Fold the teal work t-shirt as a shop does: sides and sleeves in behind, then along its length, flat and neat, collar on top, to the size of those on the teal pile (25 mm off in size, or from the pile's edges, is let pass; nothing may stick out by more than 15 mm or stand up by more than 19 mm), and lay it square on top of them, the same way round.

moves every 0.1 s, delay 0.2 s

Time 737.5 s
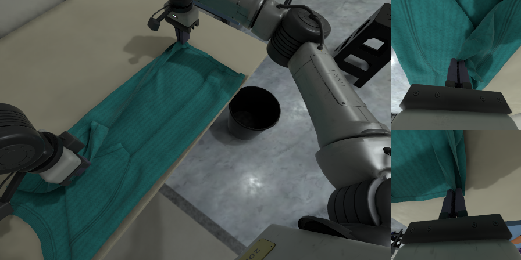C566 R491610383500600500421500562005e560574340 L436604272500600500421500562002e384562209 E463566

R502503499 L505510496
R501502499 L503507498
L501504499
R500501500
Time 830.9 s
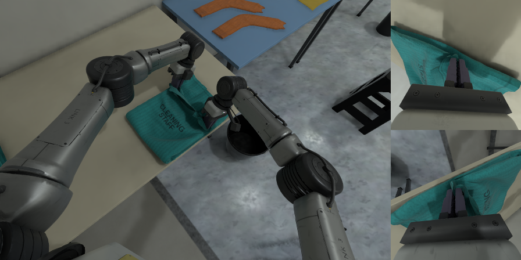C566 R512657324461587471430451448005e565606265 L480657371461588471570548552004e448592324 E526566

L500500501
hold
hold
hold
hold
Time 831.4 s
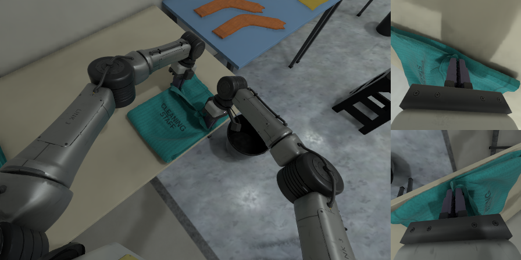C566 R513657325462588472429452448005e566606265 L481658372462588472571547552004e449593324 E526566

R499497500 L499497500
R499494500501500499500 L499493499
R498489499e506492502 L498489498501500499500
R498486498501500498500 L497485498501500498500
R498482498501500498500 L496482498501500498500
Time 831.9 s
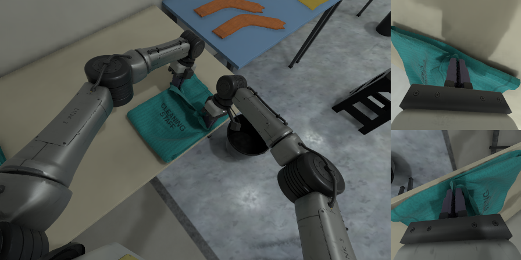C566 R512656325463589472429453447004e566606265 L481656371462588472571547552004e448592324 E526566

R496480498501500498500 L496480497501500498500
R496480497502499498500 L495479496501500498500e481486505
R496480497 L494479496
R496479497501500498500 L495479496501500499500
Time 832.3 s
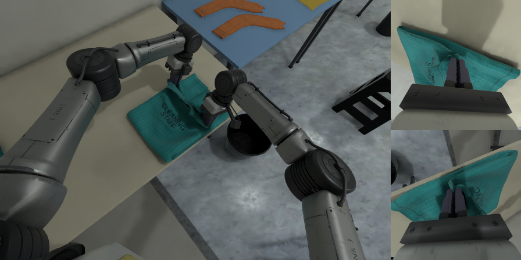C566 R511648324465590474427456447004e569602266 L479648370465590474573544553004e440588326 E526566

R496479497 L495479495501500498500
R495479496501500499500 L495479495
R495480496501500499500 L493480496501500499500
R494480496501500498500 L494480496501500499500
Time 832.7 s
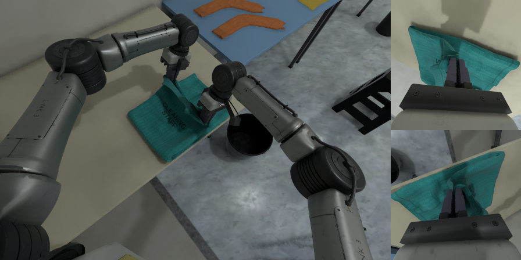C566 R509640322467591475427459446004e571598266 L477639368467591476574541554004e432583327 E526566

R494480496 L494480496501500498500
R494481496501500499500 L494482496
R496484496501500499500 L494484496500500499500
R497488497 L496488497e491490499
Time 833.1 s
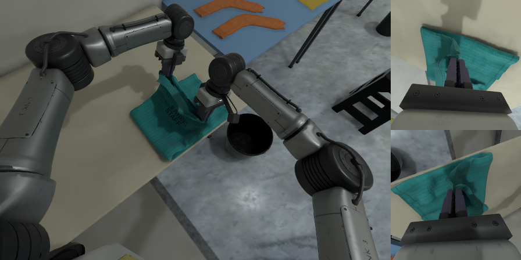C566 R507631321469592477426461445004e572595267 L474631366469592477574538555004e425579327 E526566

R497492498 L498492498e494490499
R498496499 L499496499500500500500e496493499
L499498500
hold
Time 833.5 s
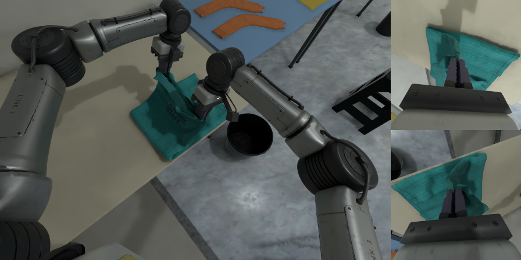C566 R505627320470593478425462445004e572593268 L473627365470592477575538555004e422575327 E526566

L500500500
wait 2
R501502501 L501502501
R503504502 L503505502
R505507503 L505508504
R507510504 L507510505500500501500
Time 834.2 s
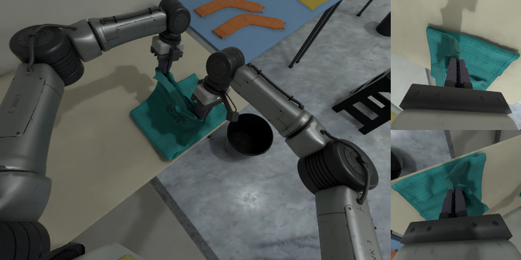C566 R506627320470593478426462445004e572593268 L473627365470592477575538555004e422575327 E526566

R507513505499500501500 L508512506
R508514506 L508514506500500501500
R507515506499500501500e500503498 L508515506499500501500
R507515506 L508516506
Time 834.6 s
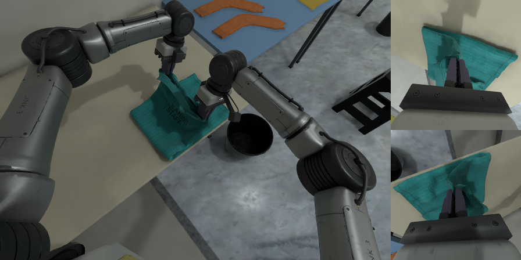C566 R508631321469592477426461445004e572594267 L475631367469592477574539555004e426577327 E526566

R508515506499500501500 L509516506500500501500
R508516505 L508516506500500501500
R507516505500500501500 L507516505
R506516504500500501500 L507516505500500501500
